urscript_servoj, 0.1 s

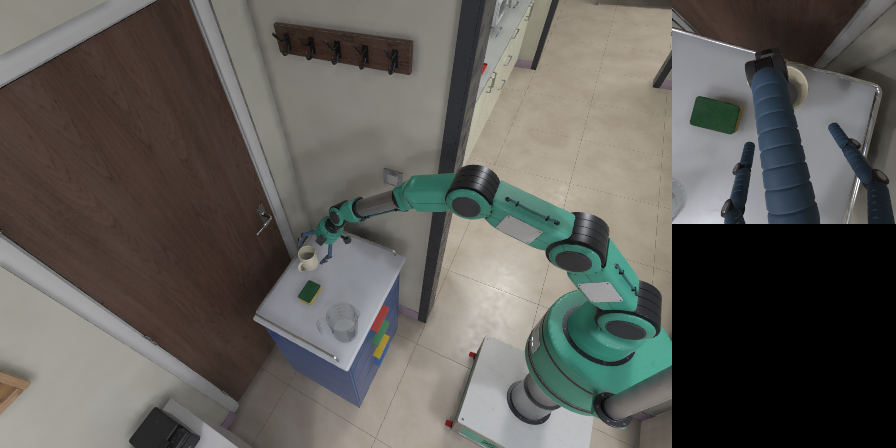R joints -1 44 22 63 25 23 -79, 1059 60 1062, 49 17 -86, 77 -55 33, 128. Torso joints 286. Camera 404 711 2333, 39 -49 -78, -86 -49 -12
servoj([-0.0121, 0.7715, 0.3773, 1.1080, 0.4303, 0.3968, -1.3745])
rq_move(0)
set_torso([0.286])

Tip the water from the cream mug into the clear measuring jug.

servoj([-0.0122, 0.7707, 0.3781, 1.1089, 0.4317, 0.3950, -1.3743])
